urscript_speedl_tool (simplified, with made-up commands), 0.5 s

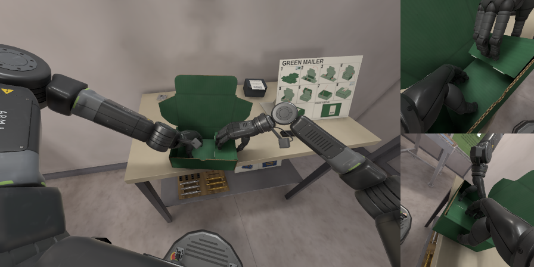R 108 440 332, -25 97 2, -97 -25 6, 57, tips 15 11 124, 21 82 126, 4 84 126, -13 83 122, -28 85 109. L -22 486 352, 20 98 -4, -39 4 -92, 64, tips 15 -7 124, 21 -87 126, 4 -86 125, -12 -88 121, -28 -90 109. Base. Head 13 45. Camera 1385, -1 73 68, 100 1 0

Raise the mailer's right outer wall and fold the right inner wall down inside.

right: speedl(in_tool([0.000, -0.008, 0.039, 0.33, 0.00, -0.01]), a=5)
right: rq_move(106)
right: set_thumb([0.000, 0.000, 0.000])
right: set_index([0.000, 0.000, -0.002])
right: set_middle([0.001, -0.004, -0.001])
right: set_ring([0.000, 0.000, 0.000])
right: set_little([0.000, 0.000, 0.000])
left: speedl(in_tool([-0.001, 0.000, 0.000, 0.00, 0.00, 0.00]), a=5)
left: rq_move(86)
left: set_thumb([0.000, 0.000, 0.000])
left: set_index([0.000, 0.000, 0.000])
left: set_middle([0.000, 0.000, 0.000])
left: set_ring([0.000, 0.000, 0.000])
left: set_little([0.000, 0.000, 0.000])
set_base([0.000, 0.000, 0.000])
set_head([0.00, 0.00])
